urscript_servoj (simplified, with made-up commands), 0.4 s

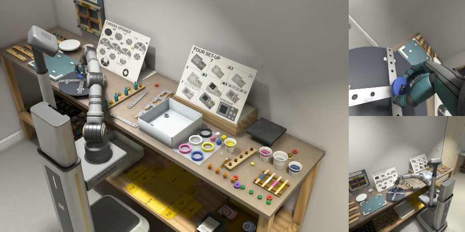R joints -38 37 22 61 11 54 -42, 361 487 940, 0 0 -100, 0 100 0, 41, tips 13 10 105, 21 64 106, 5 64 105. Torso joints 417. Base. Camera -857 -1345 2248, 59 52 -61, 66 -75 -1
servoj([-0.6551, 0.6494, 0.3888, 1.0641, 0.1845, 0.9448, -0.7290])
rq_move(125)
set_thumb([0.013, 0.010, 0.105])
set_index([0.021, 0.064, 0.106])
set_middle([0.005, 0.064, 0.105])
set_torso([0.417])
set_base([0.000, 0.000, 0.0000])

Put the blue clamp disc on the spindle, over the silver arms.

servoj([-0.6417, 0.6579, 0.3963, 1.1293, 0.1928, 0.8773, -0.7551])
rq_move(173)
set_thumb([0.013, 0.021, 0.103])
set_index([0.020, 0.059, 0.105])
set_middle([0.005, 0.058, 0.104])
